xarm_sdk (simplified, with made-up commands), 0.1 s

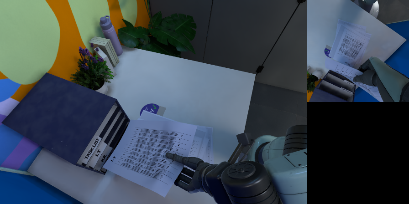R 385 183 1054, 94 -13 -30, -29 7 -95, 0, tips 15 42 126, 21 53 126, 4 51 127, -13 47 122, -28 49 109. Camera 326 274 1569, 30 -40 -86, -91 -39 -13
arm.set_servo_cartesian([384.8, 182.6, 1054.1, -107.6, 1.5, -98.4])
arm.set_gripper_position(0)
arm.move_thumb(14.6, 42.1, 125.8)
arm.move_index(21.0, 53.4, 126.5)
arm.move_middle(4.2, 50.5, 126.7)
arm.move_ring(-12.6, 47.1, 121.9)
arm.move_little(-28.0, 49.0, 109.5)

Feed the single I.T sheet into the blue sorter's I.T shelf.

arm.set_servo_cartesian([391.4, 193.1, 1069.0, -107.8, 1.8, -96.9])
arm.move_thumb(15.5, 55.1, 122.2)
arm.move_index(20.3, 46.4, 124.2)
arm.move_middle(4.6, 45.3, 124.0)
arm.move_ring(-12.6, 47.6, 121.5)
arm.move_little(-27.9, 49.0, 109.5)
